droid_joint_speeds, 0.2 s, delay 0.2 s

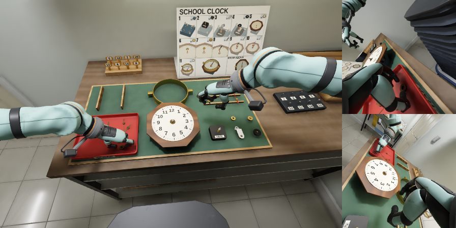R joints 72 79 -65 122 104 -53 13, 447 -168 133, 0 0 -100, 50 87 0, 18, tips 14 19 90, 14 61 91, 5 36 62. L joints 71 72 -85 122 106 -40 -24, 377 140 21, 0 -1 -100, -2 100 -1, 15, tips 13 -19 91, 14 -57 91, 6 -37 54. Torso joints 227. Base. Head -5 46. Camera 148 -7 521, 58 -6 -81, -8 -100 1

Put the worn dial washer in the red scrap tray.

[0.00, 0.00, 0.00, 0.00, 0.00, 0.00, 0.00, 0.78, 0.000, 0.000, 0.000, 0.000, 0.000, 0.000, 0.000, 0.000, 0.000, 0.46, -0.25, 0.10, -0.02, 0.15, -0.26, 0.55, 0.80, 0.000, 0.000, 0.000, 0.000, 0.000, 0.000, 0.000, -0.001, 0.006, 0.000, 0.000, 0.000, 0.00, 0.00, 0.00]
